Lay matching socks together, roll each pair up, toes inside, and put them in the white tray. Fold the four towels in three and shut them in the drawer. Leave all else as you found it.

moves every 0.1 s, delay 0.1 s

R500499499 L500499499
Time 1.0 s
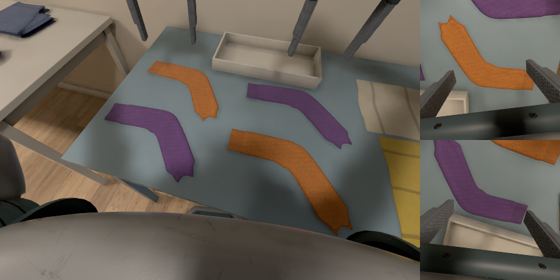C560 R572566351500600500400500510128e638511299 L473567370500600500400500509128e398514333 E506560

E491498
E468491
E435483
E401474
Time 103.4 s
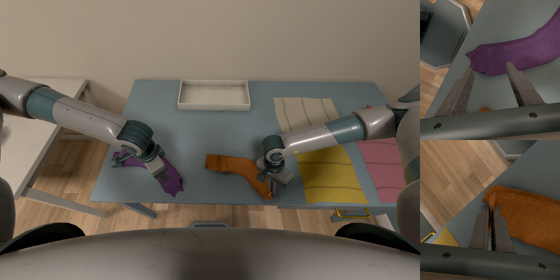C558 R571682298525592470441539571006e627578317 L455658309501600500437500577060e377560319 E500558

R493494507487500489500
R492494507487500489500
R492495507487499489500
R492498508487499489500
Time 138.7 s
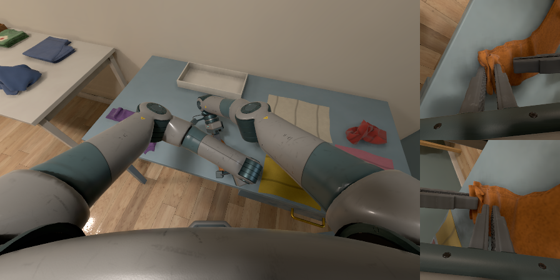C558 R518686341530564429475577559005e536598327 L522687330483589542465455582009e459600327 E500558

L498503503493500497500
L499502502495500498500
hold
hold
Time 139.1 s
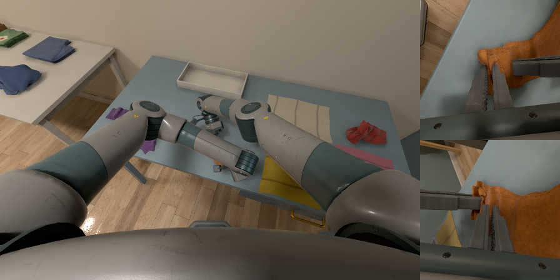C558 R518686341530564429475577559005e536598327 L522688331485592535464462585009e454600329 E500558

L499502500500500500491
hold
hold
hold
hold
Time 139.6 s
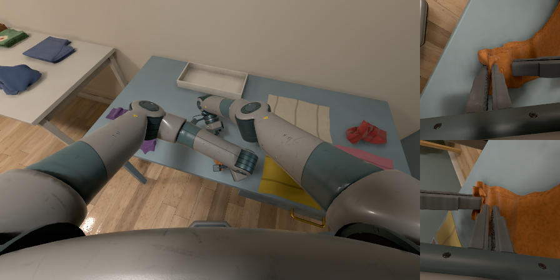C558 R518686341530564429475577559005e536598327 L521688331485592535464462585007e454599329 E500558

hold
L500501499
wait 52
R502492499501500500507 L500501499499500500500
R505483501501500500515
R510472504 L501500498
R516465505501500501505 L501499498499499500500
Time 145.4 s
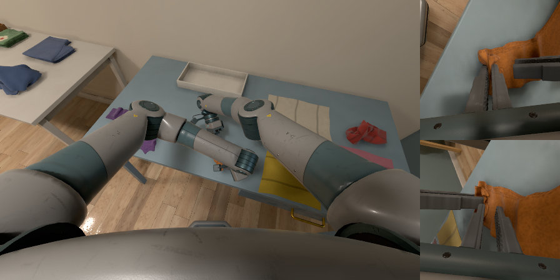C558 R518684341530564429475577559020e540596329 L522688331485593535464462585007e454599329 E500558

R520465506505500503500 L501498497497499499500
R523470506509499505505 L501498496495500498500
R528474505512499506500 L501497496494500497500
R533476504514499507503 L501497496494500497500
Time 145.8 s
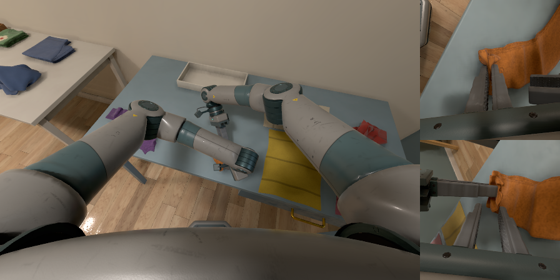C558 R524674343529569433473573563030e558586336 L522687330486594532463465586007e453599328 E500558

R537476504514500507500 L501497497494500497500
R540477504513500507504 L500498497495500498500
R542478503512499507500 L500497497495500498500
R543479502512499506505e562470490 L500497497495500498500
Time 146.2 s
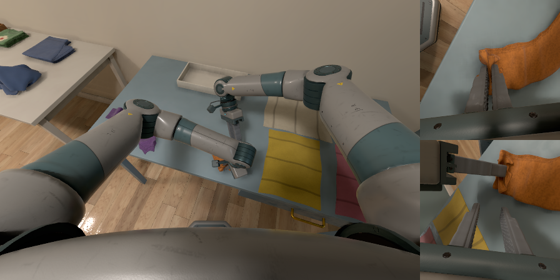C558 R536666345524581446466559573037e582575338 L522686330489596526462472588007e450599329 E500558

R543480501513498506500 L500497497494500497500e493495503
R543481500514498507505 L500497498494500497500
R543482499515497508500 L499496498493500497500
R543483498515496508505 L499496499493500497500
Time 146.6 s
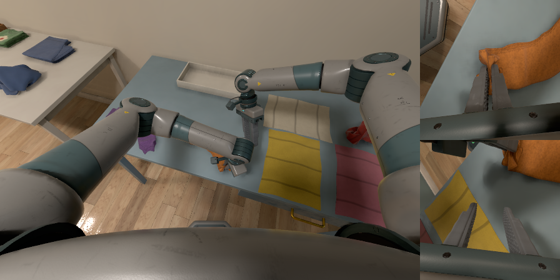C558 R550660347518590459461544581047e604565333 L522686329491598520462478590007e448597330 E500558

R543484497516495508500 L499495499493500497500
R543485496516494508505 L498495501493500497500
R543486495517494509500 L497495502493500497500
R542487494517494509503 L496495503493500497500
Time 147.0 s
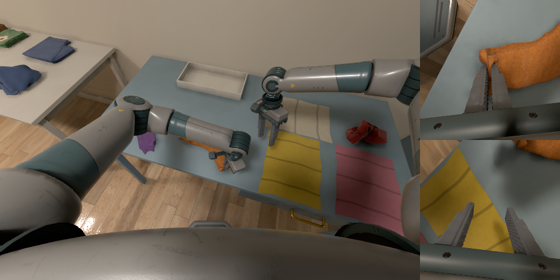C558 R565655346511597478453525585057e626558322 L522685329494599512461487591007e444596330 E500558

R538489493516495508500 L497495503493500497500
R530491493513496506500 L497495503494500497500
R520494495509497504500
R509497497
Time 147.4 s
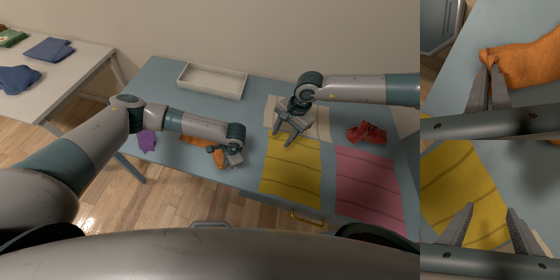C558 R578651345502600497446504584060e644555305 L521683330497600504461495592007e440595331 E500558

L499498500
hold
hold
hold
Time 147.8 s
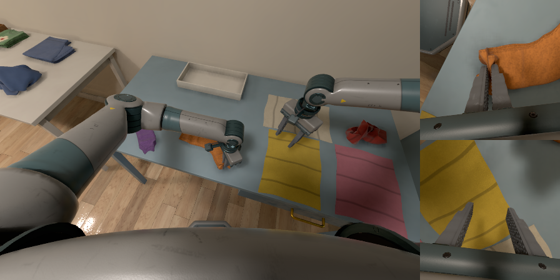C558 R580651344500600501445499583060e648555301 L521683331499600503461497592007e439595331 E500558

hold
hold
L498499499
R498498498
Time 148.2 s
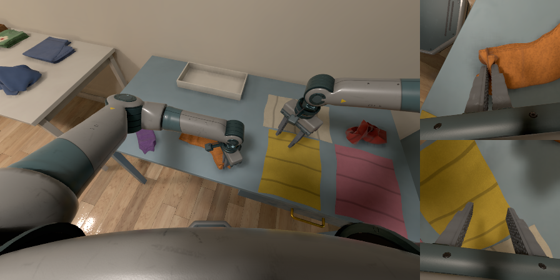C558 R580651344500600501445499583060e648555301 L521683331498600503461497592007e439595331 E500558

hold
hold
R499499499
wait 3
L498497500498500499500
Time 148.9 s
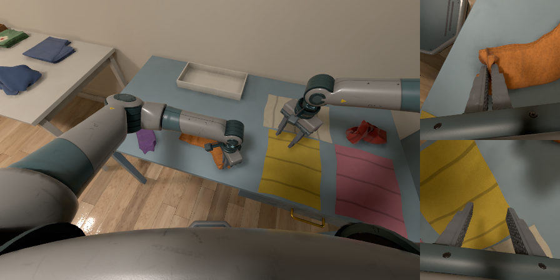C558 R580651344500600501445499583060e648555301 L520683331499600503461497592007e439595331 E500558

L497496502495500498500
L496494506491500496500
L495494508488500495500
L494494510487500494500
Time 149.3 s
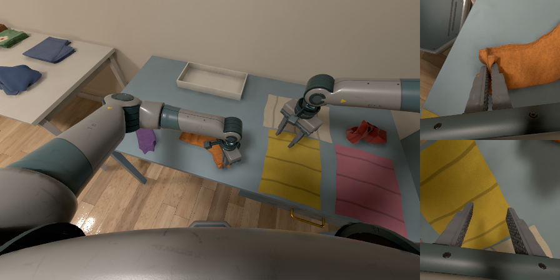C558 R580651344500600501445499583060e648555301 L520682332500600498461501592007e437595331 E500558

L494495510486500494500
L494496511486499493500
L494498511486500494500
L493500511487500494500
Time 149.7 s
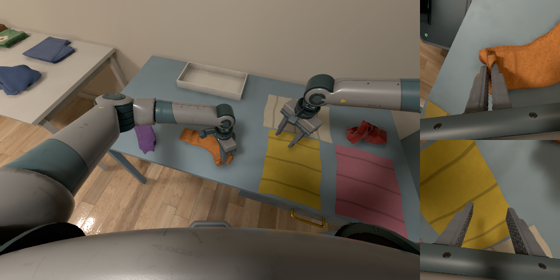C558 R580651344500600501445499583060e648555301 L518680335507598483461519590007e432594331 E500558

L493502511488500494500
L493503510488500494500
L494504510488500495500
L494507509489500496500
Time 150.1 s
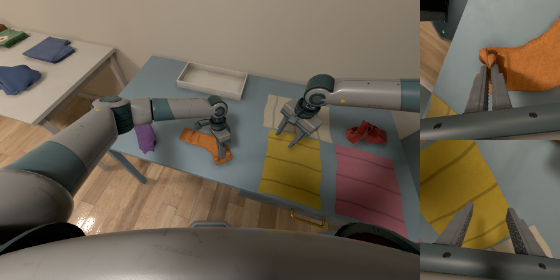C558 R580651344500600501445499583060e648555300 L516681340514593467464536586007e431597329 E500558

L496509508492500497500
L496510506494500497500
L497508503
L498505501498499499500
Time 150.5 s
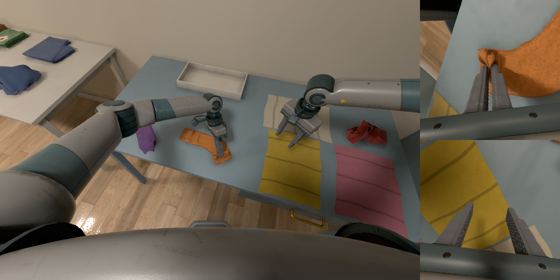C558 R580651344500600501445499583060e648555300 L515684342517589458465545582007e433599328 E500558

L499502500
hold
hold
hold
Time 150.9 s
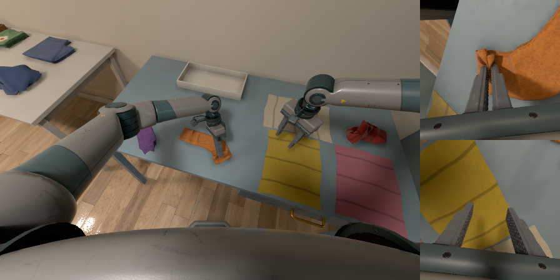C558 R580651344500600501445499583060e648555300 L515685343518588456465547581007e434600328 E500558

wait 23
L499500500502501500508
L499500500505501501510
L498500502508500503507
L498500503511500504508e497491505
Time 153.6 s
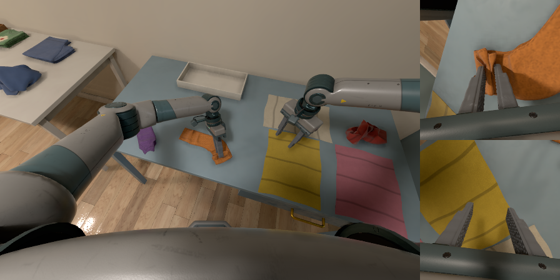C558 R580651344500600501445499583060e648555300 L515685343518589458465546582017e433600328 E500558

L497500504512500505500
L497500504513501505516
L497500505512500504500
L497500506511500504510
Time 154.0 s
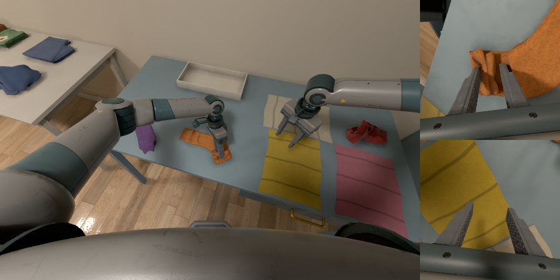C558 R580650344500600501445499583060e648555300 L514686345512595472463531588035e431596330 E500558

L496500506510500504500
L496501505509500504505
L497500505508500503500
L497500504506500502500
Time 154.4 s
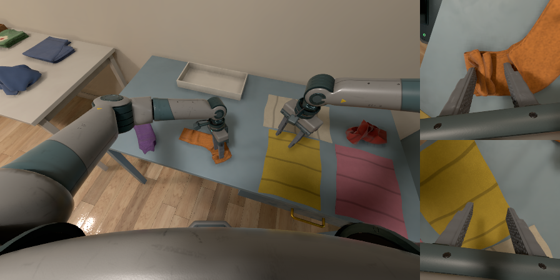C558 R580650344500600501445499583060e648555300 L513686347508598482462520590050e431595331 E500558

hold
L498500501502500501500
hold
hold
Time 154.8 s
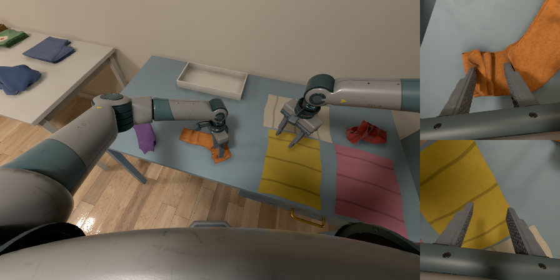C558 R580650344500600501445499583060e648555300 L513686348506599487462514591050e431594331 E500558

hold
L499496500501500500500
L498493500503500501503
L498489501507499503500
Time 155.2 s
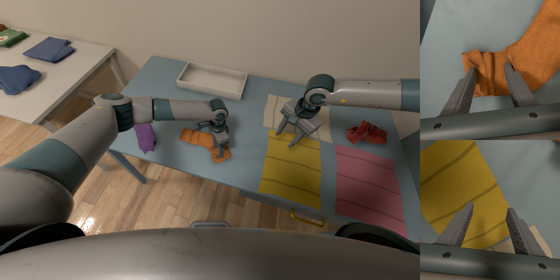C558 R580650344500600501445499583060e648555300 L513686348505599488462514591050e431594331 E500558

L498487501510499504504
L500487498513499505500
L501489494514500506500
L503491490514500506500e514492505
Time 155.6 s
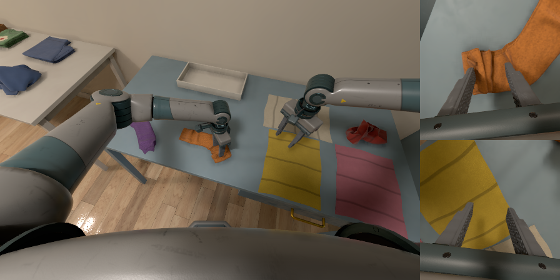C558 R580650344500600501445499583060e648555300 L512682348501600499460501592054e431591332 E500558

L504493488513500506500
L505494488510500504503
L503495490508500503500
L501497493
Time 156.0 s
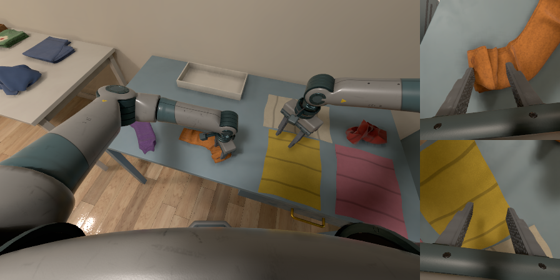C558 R580650344500600501445499583060e648555300 L514680345495599513461486591057e435589334 E500558

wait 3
L500499499
hold
hold
L500500497501500501497
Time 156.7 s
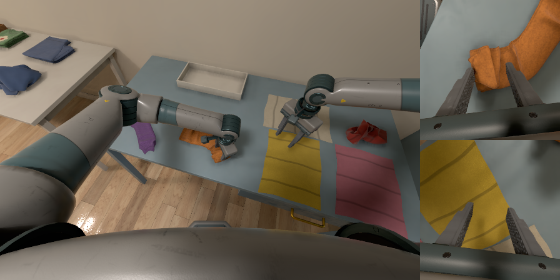C558 R580650344500600501445499583060e648555301 L514680344494598516461483590057e437589334 E500558

L501501495502500501494
L503503492503500501500
L505505491504500502495
L505507490505501503500
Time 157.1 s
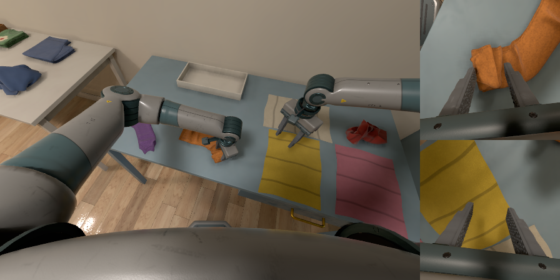C558 R580650344500600501445499583060e648555300 L515680343493598518461481590051e438590333 E500558

L505509490506501503497
L503511493
L501513495502500500500
L499512498499500500500
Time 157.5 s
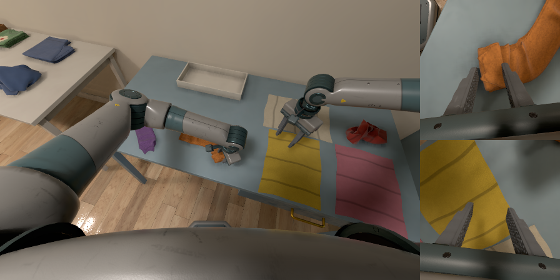C558 R580650344500600501445499583060e648555301 L517683340490597523462475589043e443593332 E500558

L499509500498500499497
L499505501499500499509
hold
hold
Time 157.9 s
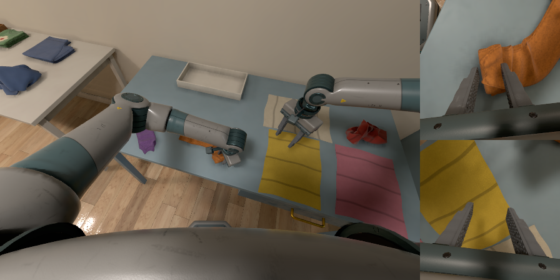C558 R580650344500600501445499583060e648555301 L517687340490597522462476589041e443595331 E500558

L499499499500500500500
hold
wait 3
L499500499500500500494
L499500501501500500500
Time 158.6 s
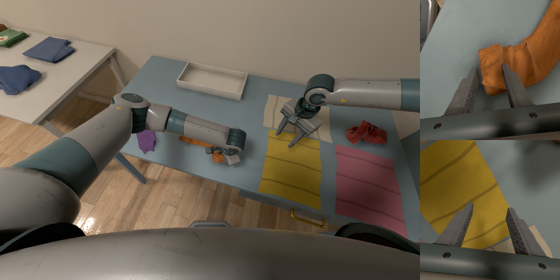C558 R580650344500600501445499583060e648555301 L517687340490597522462476589042e443595331 E500558

L498501502502500500489
L498501503
L497501503502500501493
L497500503502499501500
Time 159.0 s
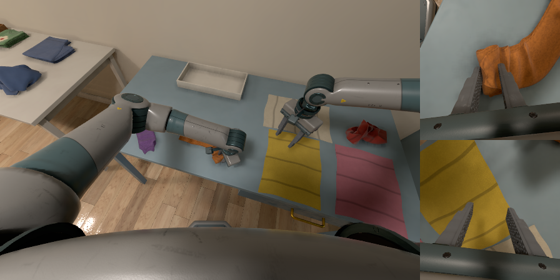C558 R580650344500600501445499583060e648555301 L517687341490597524462474589030e443595331 E500558

L498500503501499500494
L497501503501500500500
L497501503500500500493
L497501503
